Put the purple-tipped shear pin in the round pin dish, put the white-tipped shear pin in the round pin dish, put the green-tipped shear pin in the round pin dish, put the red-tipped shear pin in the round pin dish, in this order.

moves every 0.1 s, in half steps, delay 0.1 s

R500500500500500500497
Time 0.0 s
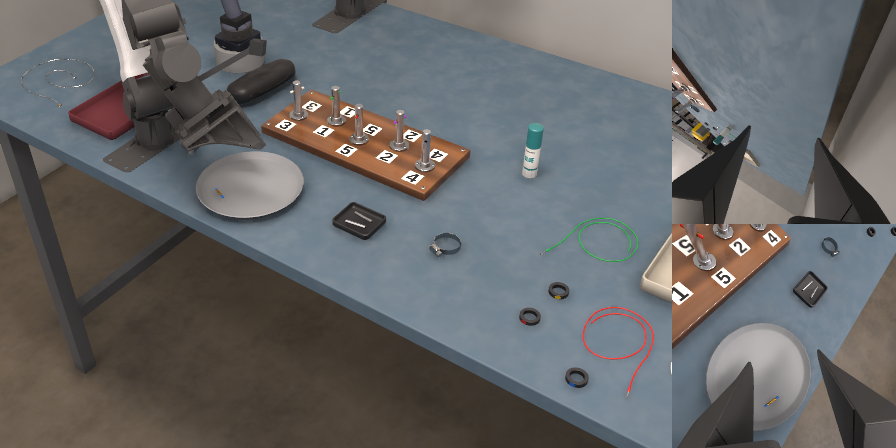C540 R456698535556578473519456412076 L558700665513577438579531554075

R508494501490486499500
R521484504476464499491
R533482507458436500500
R547482509442406502491
R559480508428384502500
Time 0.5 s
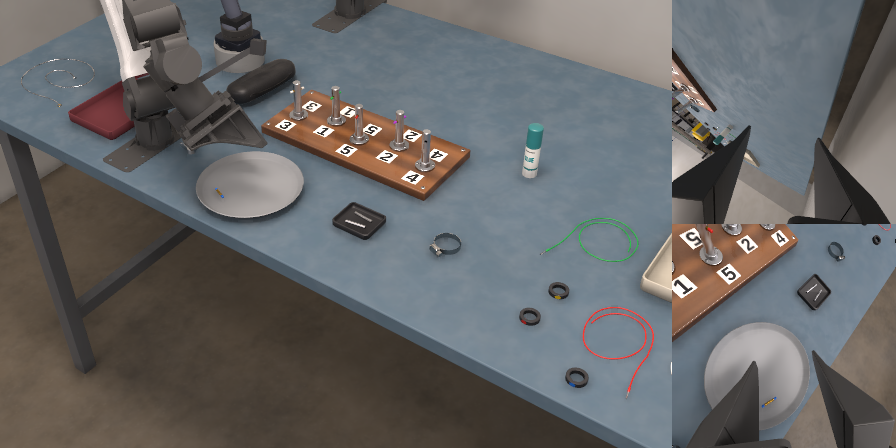C540 R457699537557578475529453417056 L558700665513577438579531554075

R567482507417368499492
R571488509413360495500
R570496511411358493491
R570500511410358489500
R570502511412360485494
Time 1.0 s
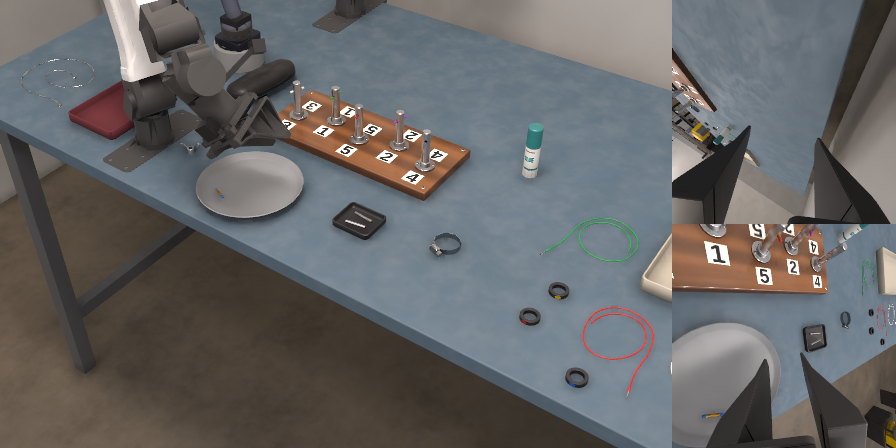C540 R467700538566574489568434469038 L558700665513577438579531554075

R569502509412362481500
R569504509413362477491
R568506511415364473500
R564510515418364470493
R562512520422366466500
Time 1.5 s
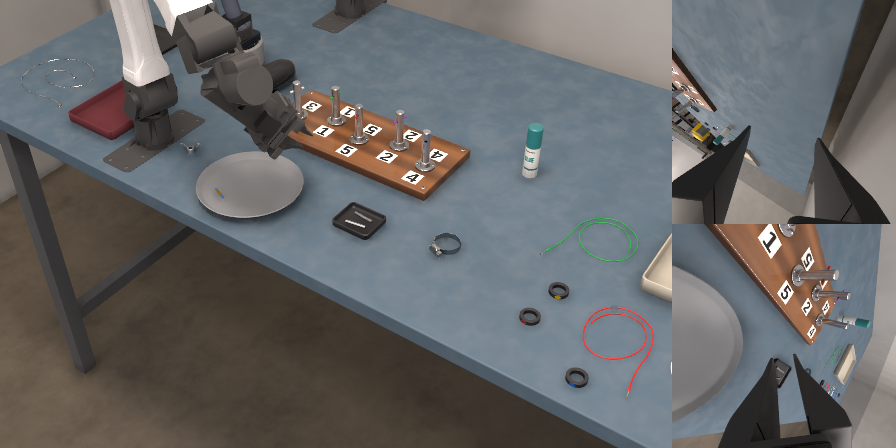C540 R477702540572569508560433544016 L558700665513577438579531554075

R561514522426366462500
R561514524427368459500
R561512526429370453500
R561510526430372449500
R561508530434374445500
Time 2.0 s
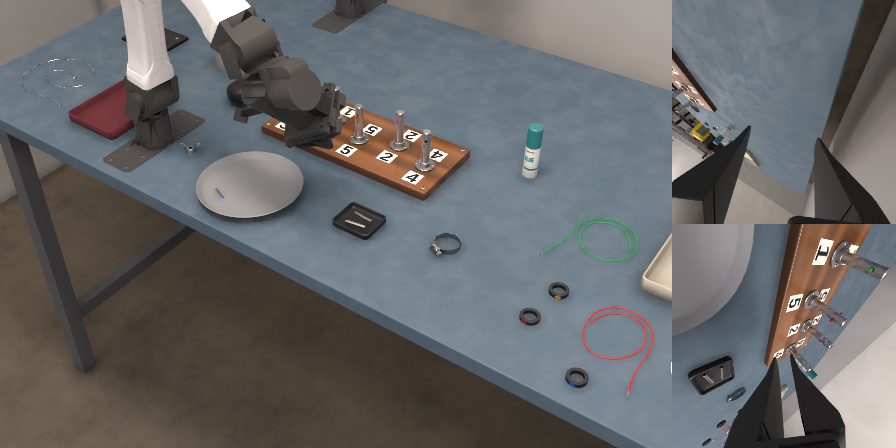C540 R487705542570564530503455589016 L558700665513577438579531554075

R563506529438382442500
R567506527444392444500
R569504529455408451500
R574502532465428457500
R568500533477450470500
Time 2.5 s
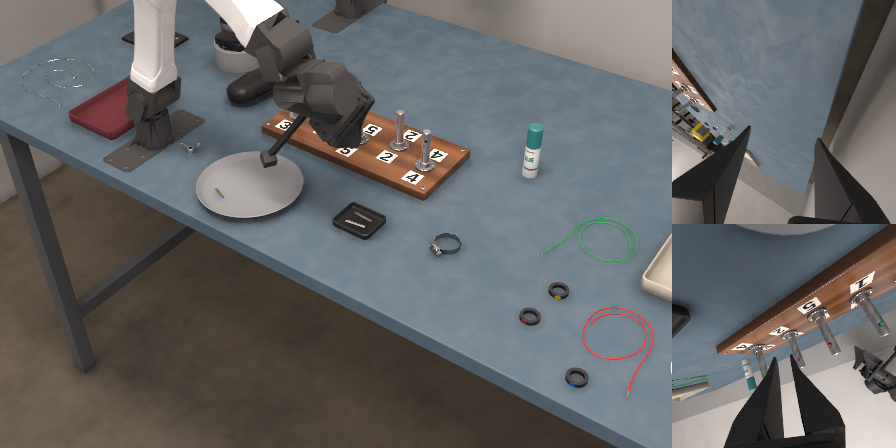C540 R497706546563560549445490583016 L558700665513577438579531554075

R554502531486472483500
R539502526493486493500
R528502517
hold
R520502500498498498500
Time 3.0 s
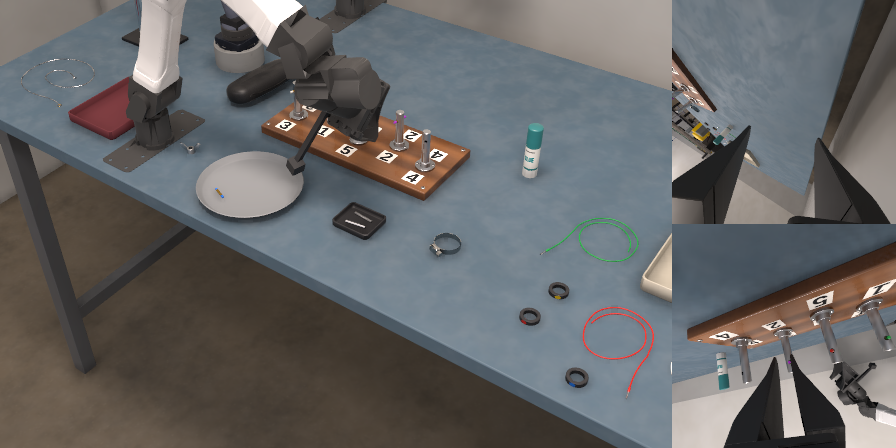C540 R504707551560559555432500574016 L558700665513577438579531554075

hold
hold
R514500499
R510494503496502496500
R511488507495504494500
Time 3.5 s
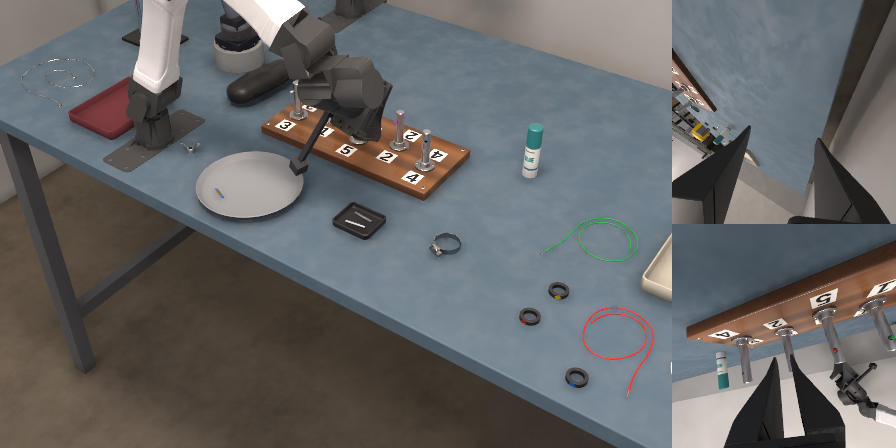C540 R505707551560559555432501573016 L558700665513577438579531554075

R520488514493504493500
R526490519493504491500
R529492527493504491500
R535492530
R535506530495502492500
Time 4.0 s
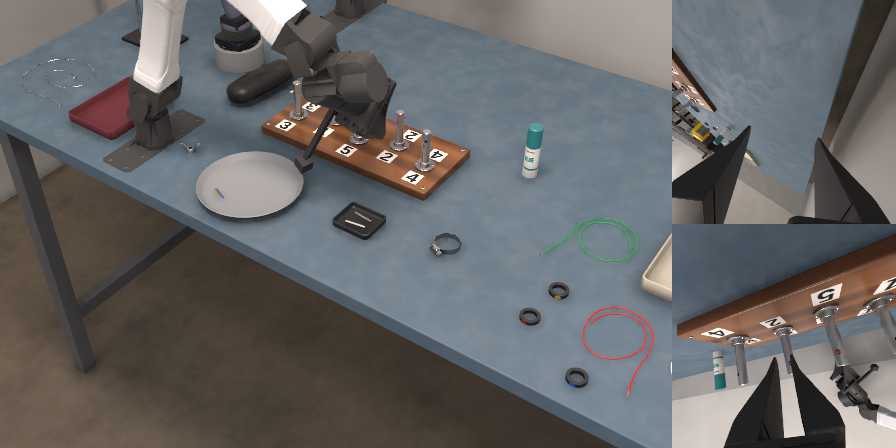C540 R507707554561558554432503574016 L558700665513577438579531554075

R533520531498502496500
R527522527498502498500
R520522522498502500500
R516522518
R509522513498500504500
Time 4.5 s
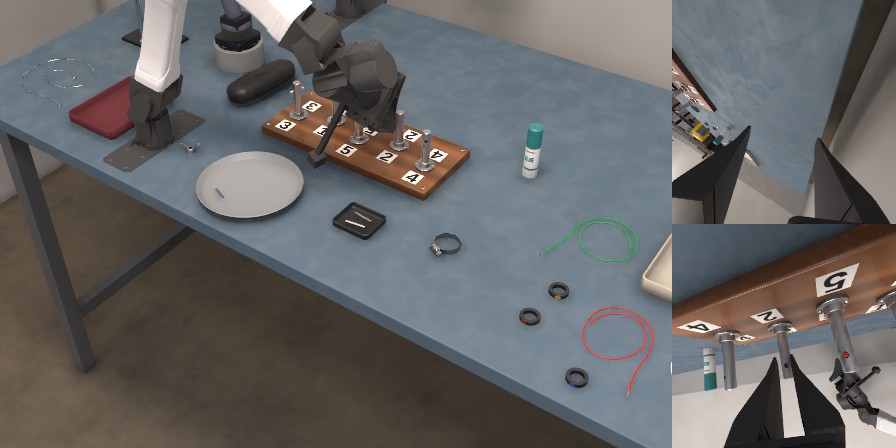C540 R512707559562557554432505573016 L558700665513577438579531554075

hold
R502522504
hold
hold
R512490499498502496500
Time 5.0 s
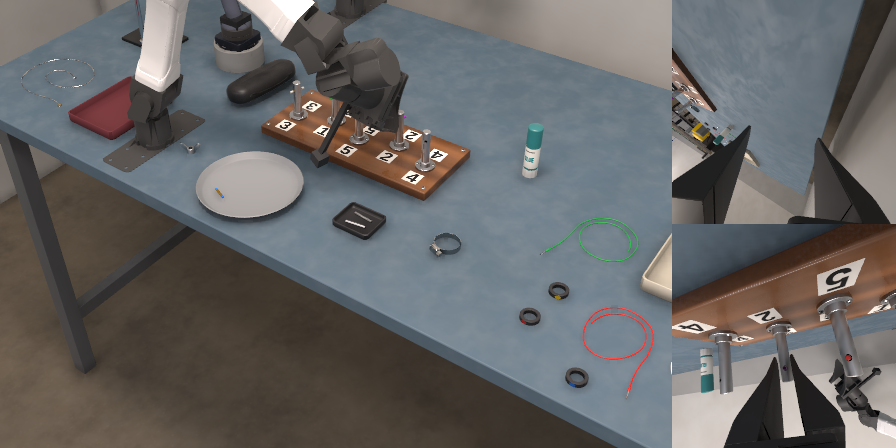C540 R513708560562557554432505573016 L558700665513577438579531554075

R520466498495502490500
R522460498495502488500
R524460499
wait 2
R520464496
hold
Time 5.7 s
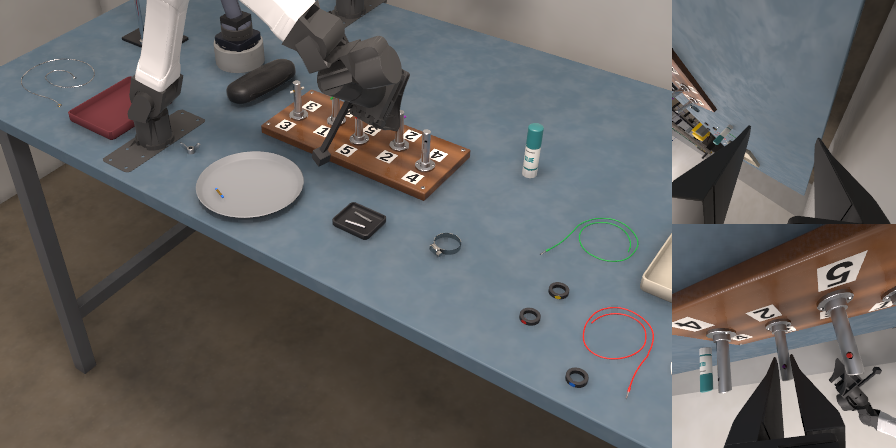C540 R513707561562556554432506573016 L558700665513577438579531554075

R515468494493502489493
hold
R515468494493502489493
hold
hold
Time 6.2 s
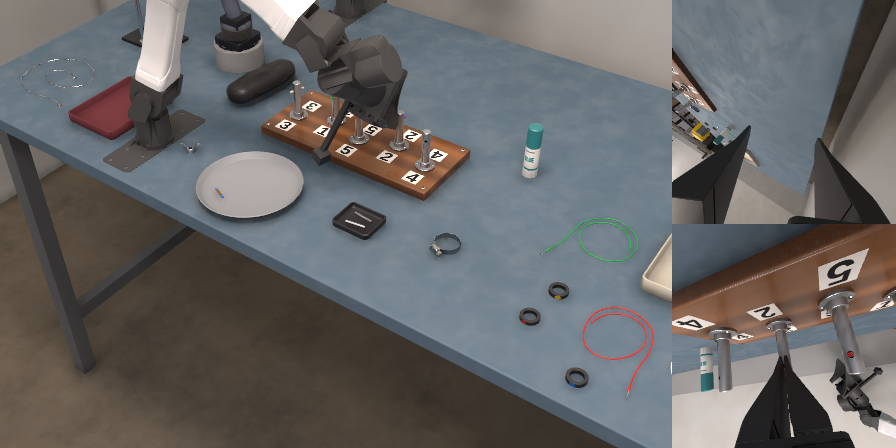C540 R514707561563557554432506573003 L558700665513577438579531554075

hold
R499480494497500494500
R483492492498502500508
R472498487498502502500
R466502481498504504500
R459504478499504506508
R455504475
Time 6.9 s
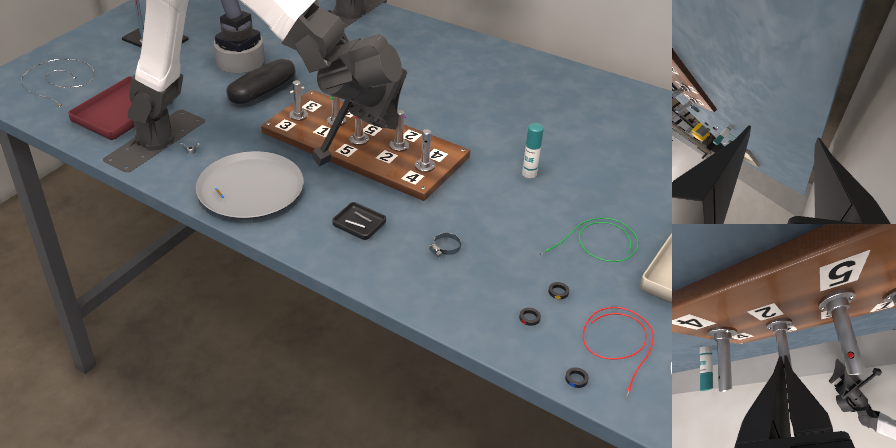C540 R513707560563557553432507573004 L558700665513577438579531554075

R455504473499504508500
R461504478
R466502479498502504500
R468500481
hold
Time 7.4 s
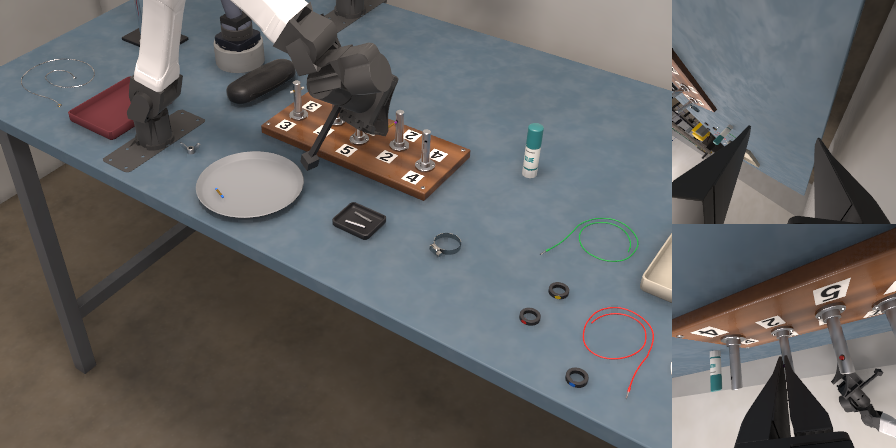C540 R509708555563559551434505575004 L558700665513577438579531554075

hold
hold
hold
R473496491496502502500
R452498481492506505500
R414500467489512509500
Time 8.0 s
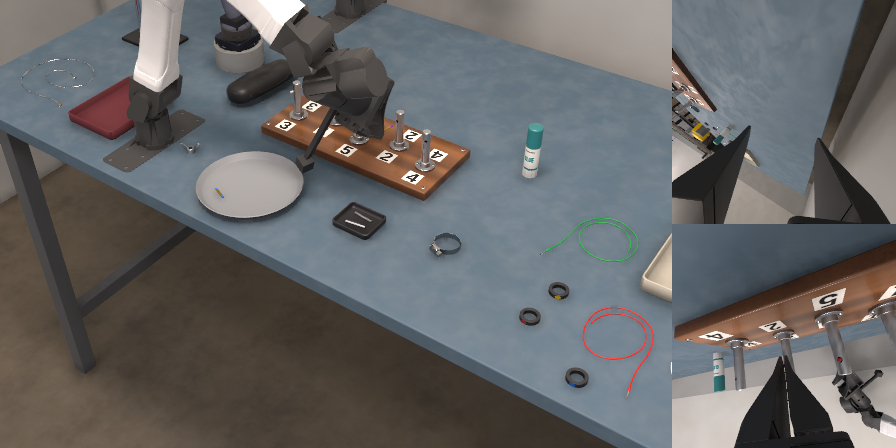C540 R507708554562559551434505575004 L558700665513577438579531554075

R377504455485518514500
R346508448484524518500
R324514448482526520500
R314522451482526522500
R311530458482526524500
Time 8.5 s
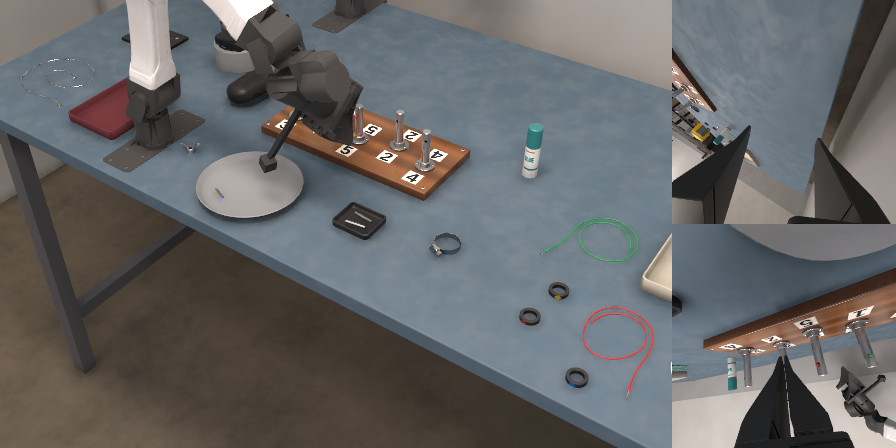C540 R491708547564564542441506581004 L558700665513577438579531554075

R315540461482526522500
R325548464484524520500
R346558472486520516500
R371564479489516513500
R410564487495510507500
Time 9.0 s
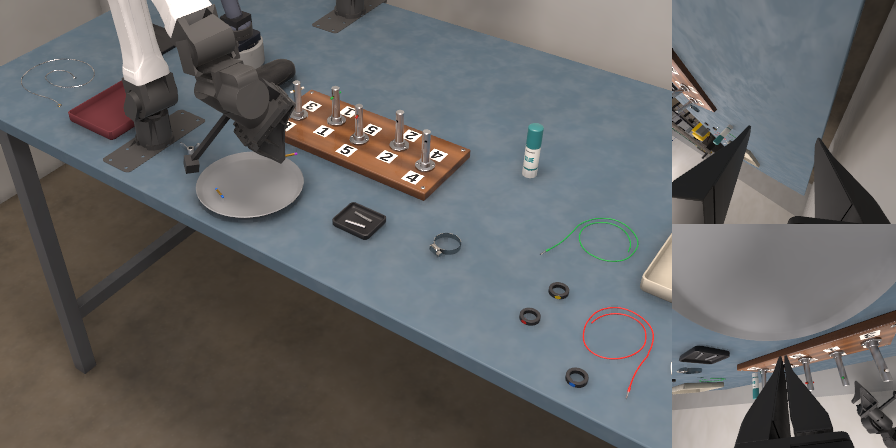C540 R462713540564573525456508589004 L558700665513577438579531554075

R447560492498506502500
R472546497500502500500
R489534495500500498500
R498524496
hold
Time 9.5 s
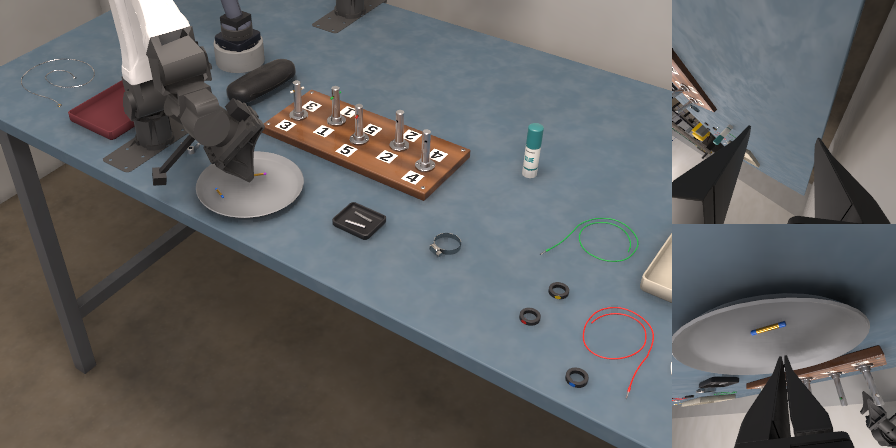C540 R451722539562575521461506592004 L558700665513577438579531554075

hold
hold
R500506500500500498512
hold
R500508502502500498500
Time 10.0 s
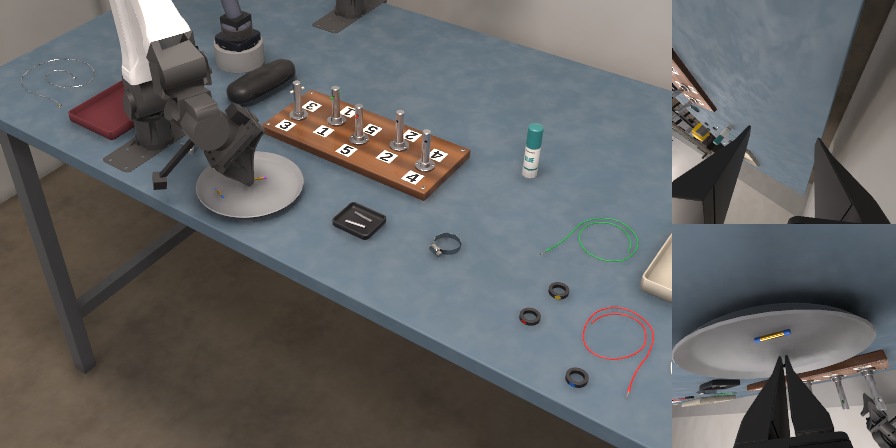C540 R451723538562575521461507592014 L558700665513577438579531554075

hold
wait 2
R497486512504502502500
R495466527506502503500
R498448561512500501500
R502434596518496496500
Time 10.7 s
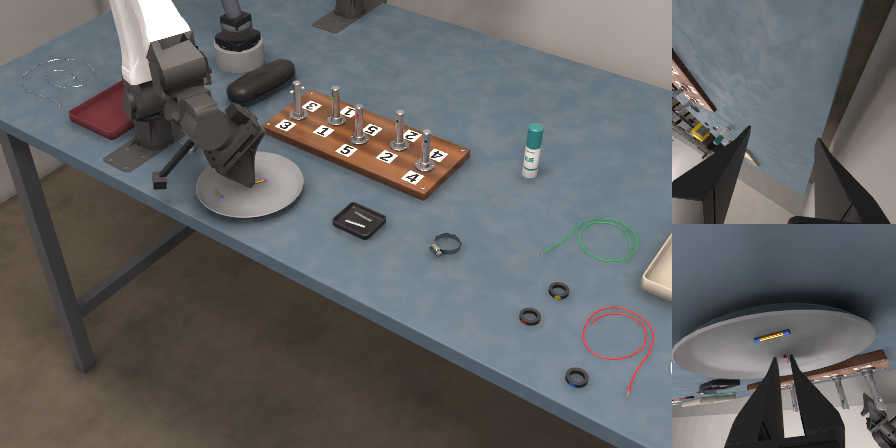C540 R451722539562575521461506592016 L558700665513577438579531554075

R511430624519494492500
R517440645521492490500
R528454652519492486500
R536468655518494484500
R546474648518494482500
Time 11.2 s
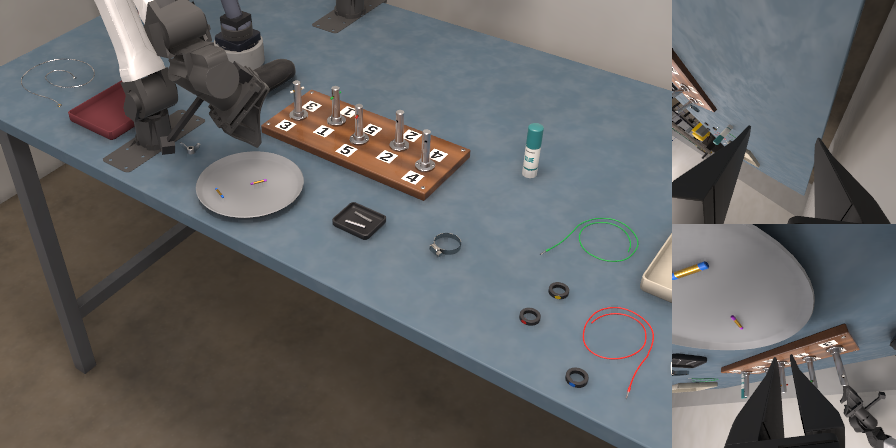C540 R455711557565571527454508589016 L558700665513577438579531554075

R556474633516494478500
R558482609512496483500
R553492585511498487500
R544500558507500493500
R534502539504502498500
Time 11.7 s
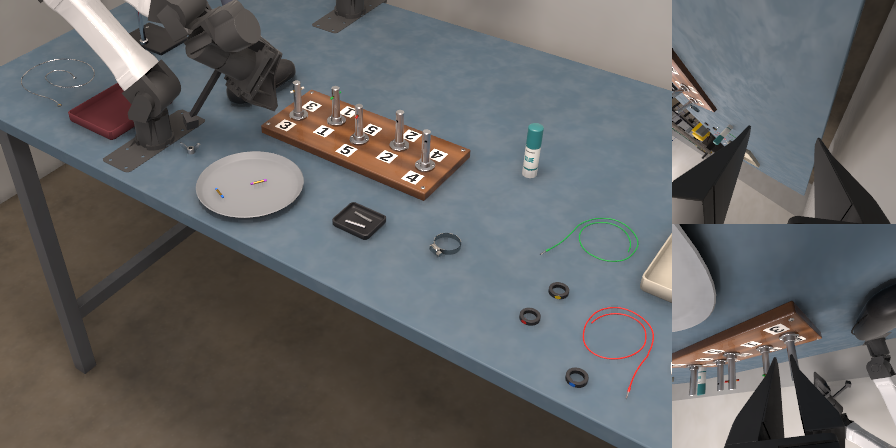C540 R461707580567562540445506583016 L558700665513577438579531554075

R530494521502502496500
R527488511500502496500
R521486506
hold
R516484498497502494500
